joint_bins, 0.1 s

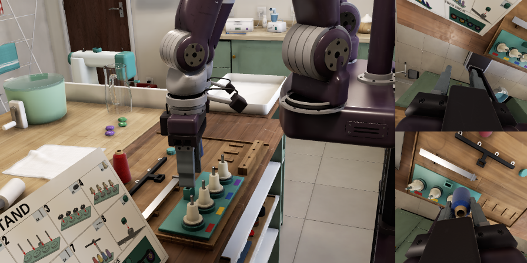R joints -34 25 40 90 -1 18 -1, 395 34 195, 11 6 -99, 58 -81 1, 42. L joints 50 7 28 120 1 25 -41, 245 411 281, 1 0 -100, 18 -98 0, 46. Torso joints 904. Base. Camera -40 1059 650, 35 -86 -38, -93 -36 -4

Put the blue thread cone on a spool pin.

121 120 131 137 129 123 129 88 128 128 128 128 128 128 128 124 128 128 128 128
